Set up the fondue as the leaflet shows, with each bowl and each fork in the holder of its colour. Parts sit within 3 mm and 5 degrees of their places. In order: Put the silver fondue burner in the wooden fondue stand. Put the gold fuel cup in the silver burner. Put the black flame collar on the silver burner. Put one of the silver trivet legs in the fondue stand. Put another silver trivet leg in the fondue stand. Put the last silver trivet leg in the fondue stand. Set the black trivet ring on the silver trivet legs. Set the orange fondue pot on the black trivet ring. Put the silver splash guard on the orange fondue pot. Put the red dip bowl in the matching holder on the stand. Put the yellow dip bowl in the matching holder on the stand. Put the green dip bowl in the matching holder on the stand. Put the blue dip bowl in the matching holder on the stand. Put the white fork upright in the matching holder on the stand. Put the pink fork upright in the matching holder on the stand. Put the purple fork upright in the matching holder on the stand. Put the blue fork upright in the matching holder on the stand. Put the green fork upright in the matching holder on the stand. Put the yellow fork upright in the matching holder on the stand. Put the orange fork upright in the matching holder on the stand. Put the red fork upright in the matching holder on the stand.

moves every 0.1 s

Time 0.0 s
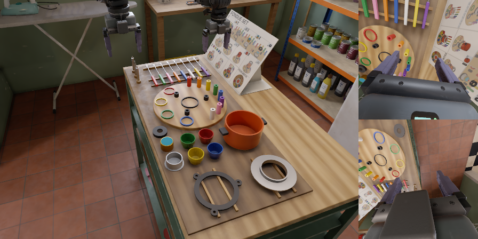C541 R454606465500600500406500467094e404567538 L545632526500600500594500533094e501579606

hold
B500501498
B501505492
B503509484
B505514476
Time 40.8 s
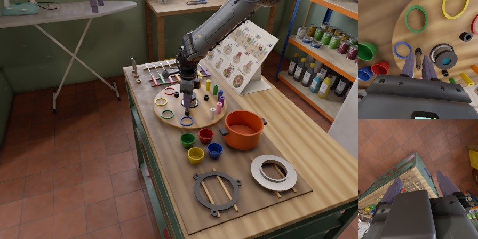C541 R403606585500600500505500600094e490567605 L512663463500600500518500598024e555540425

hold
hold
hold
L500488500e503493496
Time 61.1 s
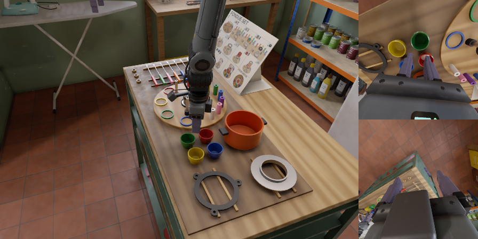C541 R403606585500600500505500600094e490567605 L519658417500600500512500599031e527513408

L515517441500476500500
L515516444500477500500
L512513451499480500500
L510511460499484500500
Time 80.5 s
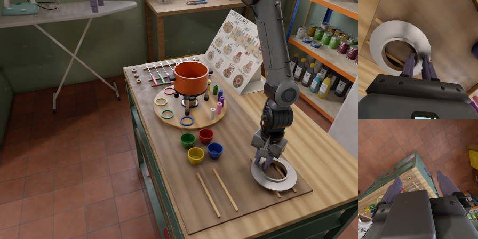C541 R403606585500600500505500600094e490567605 L574675393500600500424500565024e552537422

L500500500
hold
hold
hold
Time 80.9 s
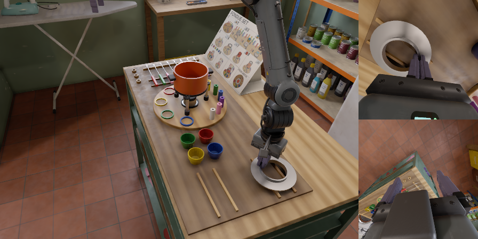C541 R403606585500600500505500600094e490567605 L574675393500600500424500565006e552537422

hold
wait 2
L500490500
L499481501
L495479504
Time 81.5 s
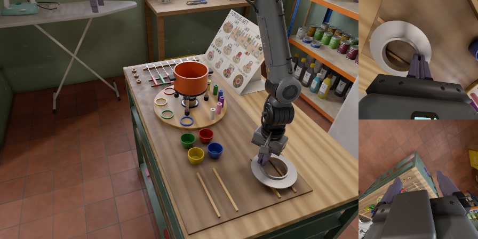C541 R403606585500600500505500600094e490567605 L574671393500600500424500565005e551532419

L490482513
L483481525
L478477533
L472473541
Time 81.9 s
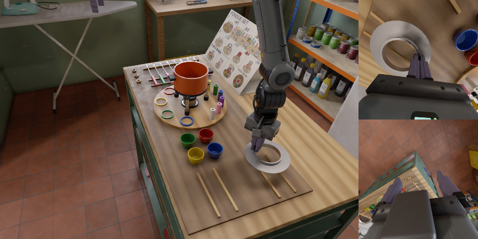C541 R403606585500600500505500600094e490567605 L567662403500600500424500565005e544520412

L468470546
L467469548
L468469548
L468470549
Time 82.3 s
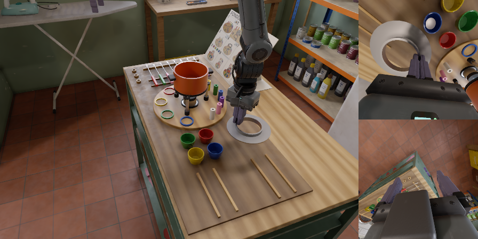C541 R403606585500600500505500600094e490567605 L553648423500600499424501565005e531507407

L467470549
L466470549
L467470548
L468472549
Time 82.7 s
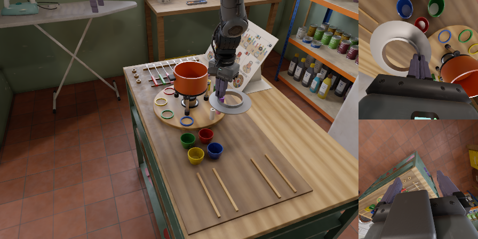C541 R403606585500600500505500600094e490567605 L538635444500600500424500565005e522499406

L466475550
L465482551
L465489552
L467494549
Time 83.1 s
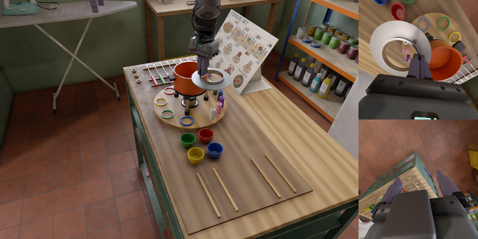C541 R403606585500600500505500600094e490567605 L523626467500600500424500565005e523504406

L469497545
L472499540
L476500536
L482501527
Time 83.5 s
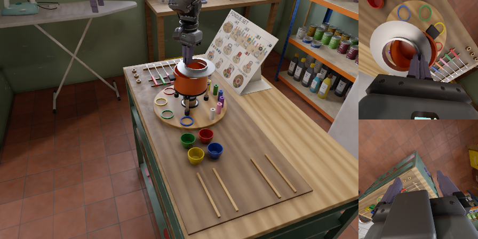C541 R403606585500600500505500600094e490567605 L511625483500600500424499564005e530528413

L488500517
L495500508
hold
hold
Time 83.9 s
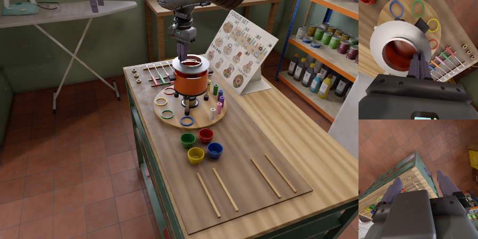C541 R403606585500600500505500600094e490567605 L507625490500600500424500565005e530539418

L501500499
hold
L501503500
L502508499
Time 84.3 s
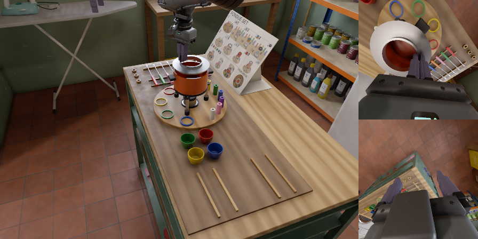C541 R402606585500600500505500600094e490567605 L507627490500600500424500565005e530538418

L502510498499500499500
L501509498
L500508500
L501508500500500500513
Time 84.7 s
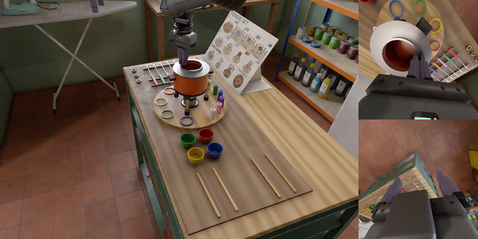C541 R403606585500600500505500600094e490567605 L507631489501600499424501565005e531539419

L500506500
hold
hold
hold
hold
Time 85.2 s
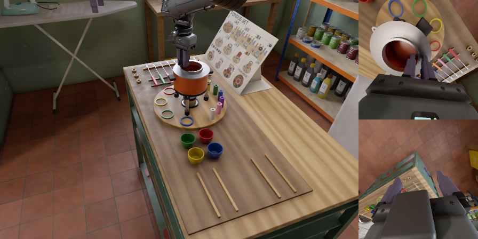C541 R403606585500600500505500600094e490567605 L507632489501600499424501565018e531539419

L500491500
L500482500
L501482497500502500500
L502488493500505499540
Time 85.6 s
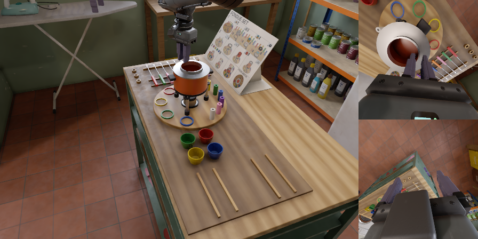C541 R402606585500600500505500600094e490567605 L507626489501600500425501566018e530538418

L505494485501509497540
L507497478501514496540
L510498468501519496540
L512499462502523495540
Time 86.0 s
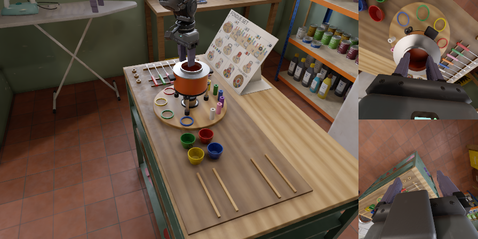C541 R403606585500600500505500600094e490567605 L511624477507600500443504582051e527525411

L513499457502526494526
L513500456502528493500
L514503455502528493500
L514509456501527494500
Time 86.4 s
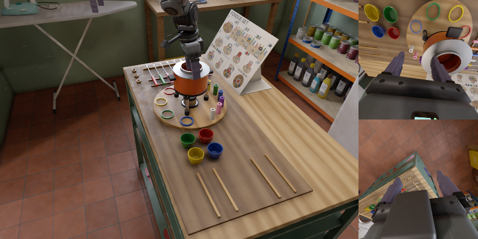C541 R402606585500600500505500600094e490567605 L517625458517599498482505598070e521504407

L513519459501525494500
L511529464501522494500
L511540467501520495500
L511548469501519495500
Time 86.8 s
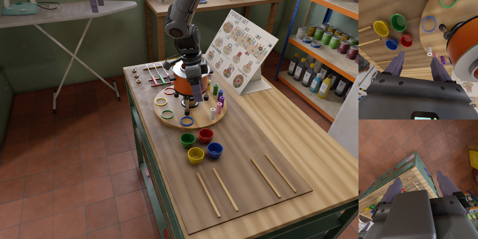C541 R402606585500600500505500600094e490567605 L522640442523597493515504599070e523507407

L510550472501518496500
L508548474501516496500
L506541477501514497500
L504532483500511498500
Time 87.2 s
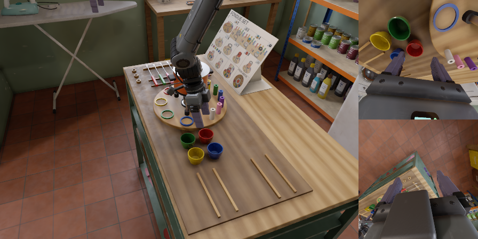C541 R403606585500600500505500600094e490567605 L526660431527596489538500593070e530524411

L503521488500507499500
L502513493500505499500
hold
L500501500
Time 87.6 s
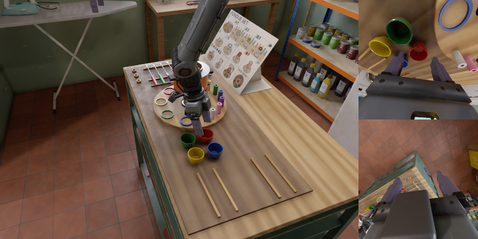C541 R403606585500600500505500600094e490567605 L526665428527595487543500590070e531530414

hold
hold
L502508499
L504515498
L505519499
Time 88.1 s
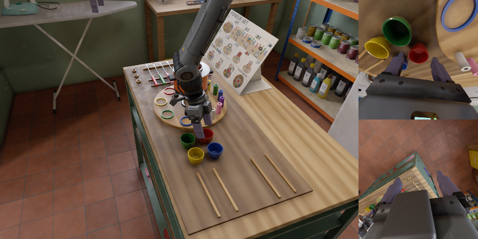C541 R403606585500600500505500600094e490567605 L528669428527595487543500590070e532532415

L505519498
L504517498
L504514499
L502508499
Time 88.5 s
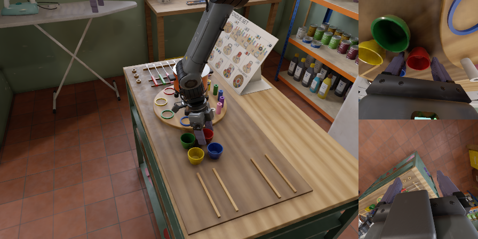C541 R403606585500600500505500600094e490567605 L529676427527595487543500590070e533538418

hold
hold
L500499500500500500493
hold
hold
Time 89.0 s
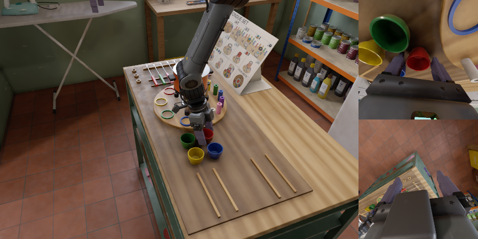C541 R403606585500600500505500600094e490567605 L529676427527595487543500590069e533539419

hold
L500500500500500500493
hold
L500500500500500500493
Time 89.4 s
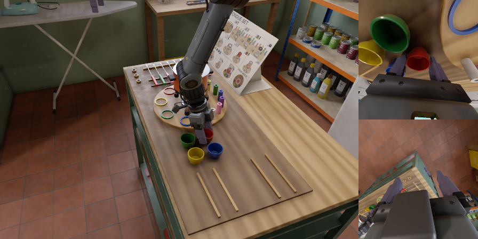C541 R403606585500600500505500600094e490567605 L529676427527595487543500590057e533539419

hold
hold
hold
L500490500
L499479500
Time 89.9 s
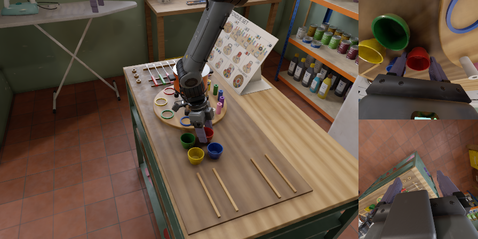C541 R403606585500600500505500600094e490567605 L529673427527595487543500590057e533537418

L496473499
L491474500500499500500
L477480501500498500500
L463485503500497500500
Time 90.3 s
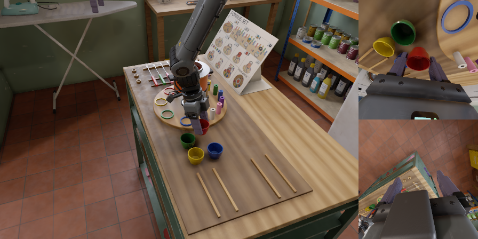C541 R403606585500600500505500600094e490567605 L522663427527596488541500591057e530529413

L453488507500497500500
L450491511500496500500
L446492517500495499500
L443492523500494499500
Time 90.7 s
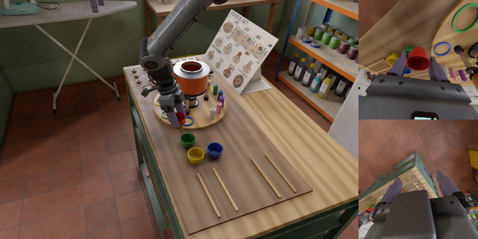C541 R403606585500600500505500600094e490567605 L499659434528595490535500594057e524534416

L444491530500493500500
L451491537500493500500
L460490546500493500500
L470489554500492500500e473519521
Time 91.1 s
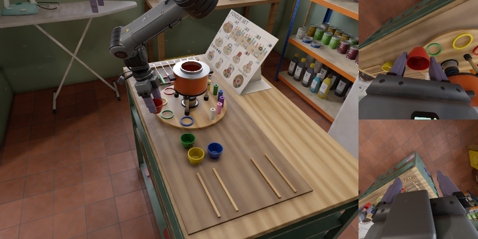C541 R402606585500600500505500600094e490567605 L481655448529595493526500597057e513546424

L483489559500492500500e470510516
L495490561500492500500e469504513
L508491562500493500500e471501512
L516492561500494500500e473501513
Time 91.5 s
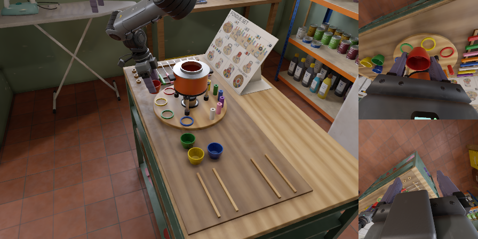C541 R402606585500600500505500600094e490567605 L479650478529596496514500599057e500548431

L522494557500494499500e474501515
L525496553500494499500e475502517
L524501543501496500500e482505517
L521508533501497500500e492510516
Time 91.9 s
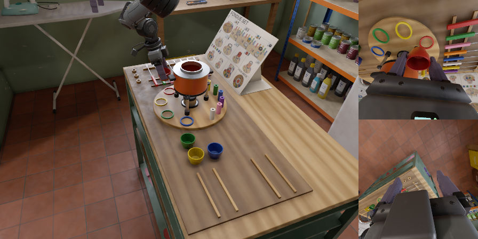C541 R402606585500600500505500600094e490567605 L488649498530596498507500600057e490550438

L516515522
L510522514500499500500
L505529506
L502532502
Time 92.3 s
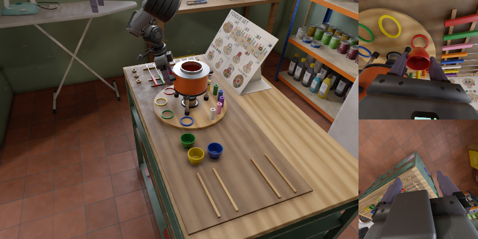C541 R403606585500600500505500600094e490567605 L493660505530595498505500600057e490555444

L500526499
L499516499
L500507499
hold
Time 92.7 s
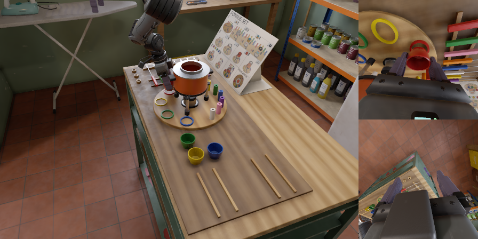C541 R403606585500600500505500600094e490567605 L493667505530595499505500600057e491558447

L500500500
hold
L500501500
L500505500
L500509501
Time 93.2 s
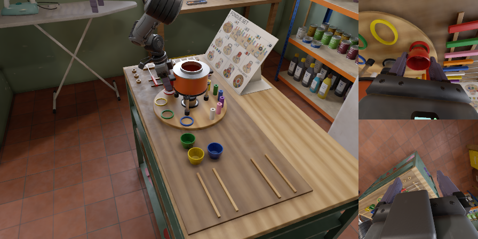C541 R403606585500600500505500600094e490567605 L493668505530595498505500600057e491558448

L500510501
L499509500500500500510
L499505500
hold
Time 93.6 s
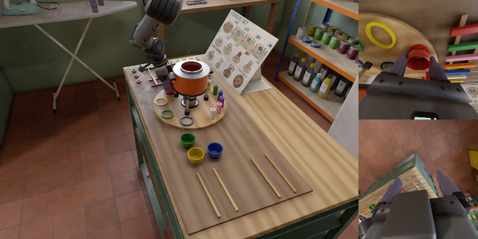C541 R403606585500600500505500600094e490567605 L493671505530595498505500600057e491560450

hold
hold
L500500500
hold
hold
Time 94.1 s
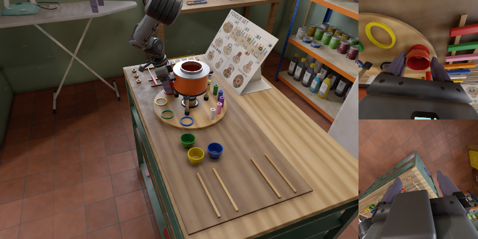C541 R403606585500600500505500600094e490567605 L493671505530595498505500600067e491560450

L497490500
L494481500
L491479498
L492483496500499500503
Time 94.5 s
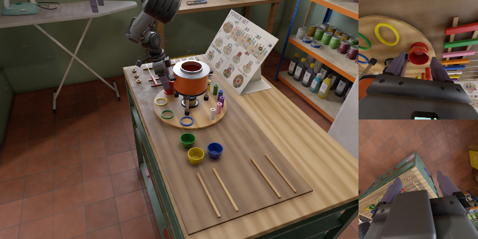C541 R402606585500600500505500600094e490567605 L490664504530596499505500600067e490557447

L489489487500496500500
L486495476500493499500
L484499463500490499500
L483500454500488500500
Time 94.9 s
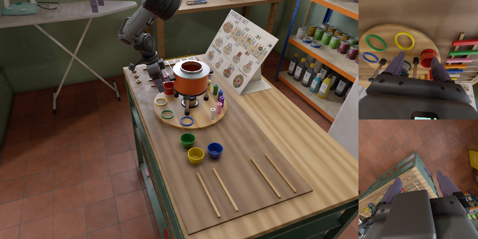C541 R402606585500600500505500600094e490567605 L483662492530595502493500600070e491552440

L485501447500486500500
L486501443500484500500
L490501441500483500500
L495502440500482500500
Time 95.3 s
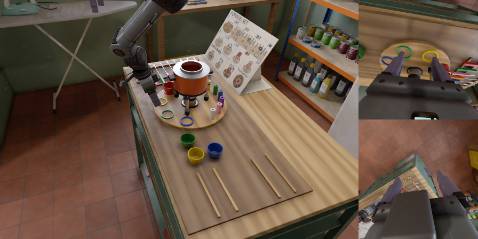C541 R402606585500600500505500600094e490567605 L478662467529595510469500595070e497544429

L501502441500482500500
L506502441500482501500
L512502441499481501500
L518502443499481500500
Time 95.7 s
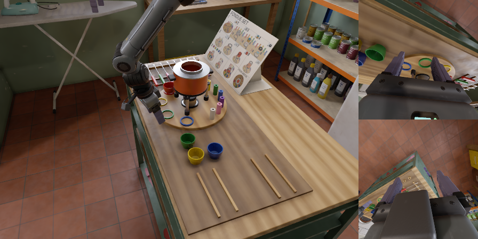C541 R403606585500600500505500600094e490567605 L482663441525595517443500582070e505536420

L523501446500482500500
L529501448500483500500
L534502450500483500500
L537502454500483500500
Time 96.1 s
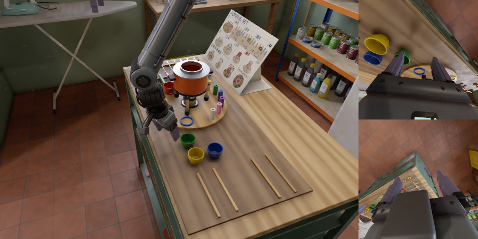C541 R403606585500600500505500600094e490567605 L495664418520595523423500564070e513531415

L539501457500484500500
L539501461500485501500
L535501469499488501500
L530501478499491500500
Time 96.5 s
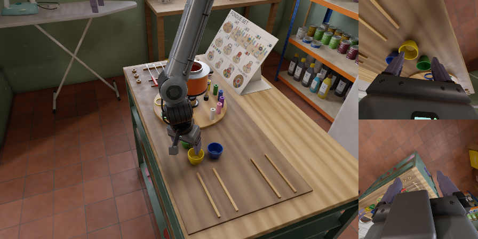C541 R403606585500600500505500600094e490567605 L511664403514596526412500547070e520529413

L520501487500494500500
L513500493500497500500
L506500498
hold
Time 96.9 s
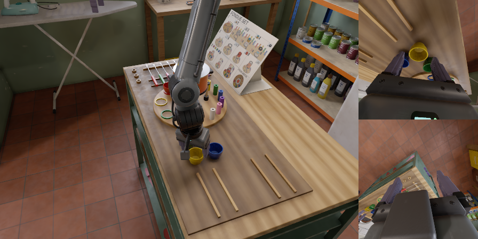C541 R403606585500600500505500600094e490567605 L516664400513596527410500543070e523529413

L500500500500500500500
hold
L500502500
L501508503
L502515505
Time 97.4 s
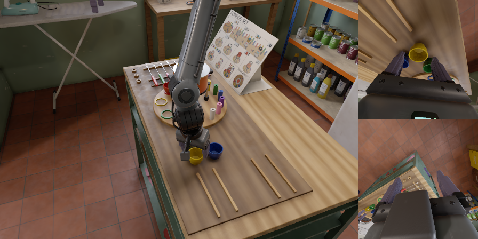C541 R402606585500600500505500600094e490567605 L517666400513596527410500543070e523530414

L502519506
L502519505
L502517505
L502514504
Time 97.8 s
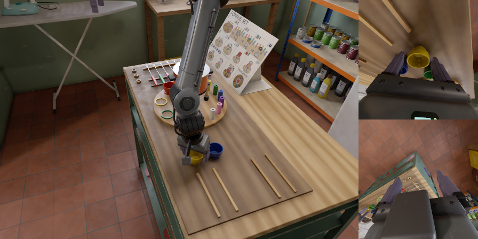C541 R403606585500600500505500600094e490567605 L518673402513595527410500543070e522539419

L501508502
hold
hold
L500500500500500500493
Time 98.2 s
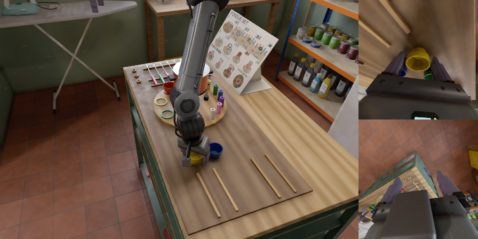C541 R403606585500600500505500600094e490567605 L518676403513596527410500543070e521541420

hold
hold
L500500500500500500493
hold
